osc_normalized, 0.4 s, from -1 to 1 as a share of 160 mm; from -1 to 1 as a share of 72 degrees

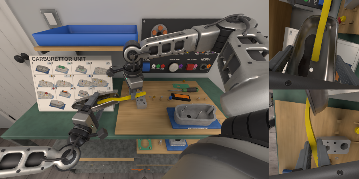R 400 -220 130, 3 0 -100, 97 -22 3, 13. L 443 -72 127, 73 -68 3, 3 -1 -100, 89. Base. Head -33 40. Camera 111 -47 450, 64 -42 -64, -54 -84 0

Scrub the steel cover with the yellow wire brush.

[0.023, 0.315, -0.001, 0.005, 0.000, -0.022, 1.00, 0.000, 0.000, 0.000, 0.000, 0.000, 0.000, -0.44, 0.000, 0.000, 0.000, 0.000, 0.000]
